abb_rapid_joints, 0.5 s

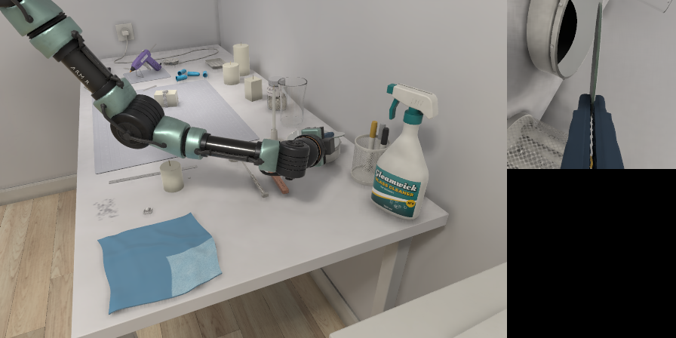R joints 12 24 23 60 67 -71 -15, 636 -40 92, 73 62 -27, 5 34 94, 2. Torso joints 614. Camera 184 -722 508, 29 80 -53, 93 -37 -3
MoveAbsJ [11.8,24.5,22.7,60.3,66.7,-70.8,-15.2], vmax, fine, tool0;
g_MoveTo 2.1;
Set_torso [613.8];

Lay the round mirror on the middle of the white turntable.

MoveAbsJ [11.7,25.3,22.6,58.4,66.8,-70.3,-16.1], vmax, fine, tool0;
g_MoveTo 0.0;
